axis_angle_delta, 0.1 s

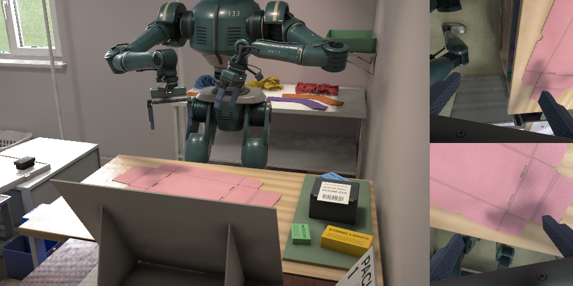R 500 -50 182, 4 6 -100, 44 -90 -4, 110. L 303 76 205, 12 -29 -95, 97 -18 18, 110. Base. Camera 1736 482 594, -90 -28 -34, -29 96 -2

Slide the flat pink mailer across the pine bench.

right position: 1.2 1.7 1.4; rotation: -0.07 -0.10 -0.99 13.1
left position: 0.0 0.0 0.0; rotation: -0.55 -0.29 -0.78 0.1
base: 0.0 0.0 0.0
